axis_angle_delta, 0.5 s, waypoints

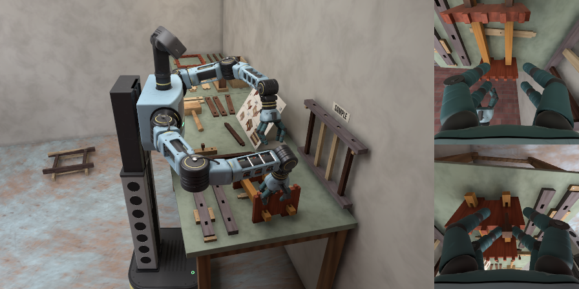R 474 -342 173, -7 25 -97, -96 -28 0, 51, tips 18 -34 131, 19 34 131, -19 15 129, -19 -14 129. L 504 -93 272, 10 -33 -94, 96 28 1, 52, tips 19 34 131, 19 -34 131, -19 -35 131, -19 34 131. Base. Camera 253 -1308 1010, 1 85 -53, 100 -2 0

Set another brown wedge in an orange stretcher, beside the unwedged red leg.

right position: -0.3 1.2 -5.3; rotation: -0.65 -0.72 -0.22 0.6; gripper: 5.2; thumb: 0.0 0.0 0.0; index: 0.0 0.0 0.0; middle: 0.0 -1.6 -0.7; ring: 0.0 1.5 -0.7
left position: 0.0 0.0 0.0; rotation: -0.51 -0.77 -0.38 0.5; gripper: 5.3; thumb: 0.0 0.0 0.0; middle: 0.0 0.0 0.0; ring: 0.0 0.0 -0.1
base: 0.0 0.0 0.0
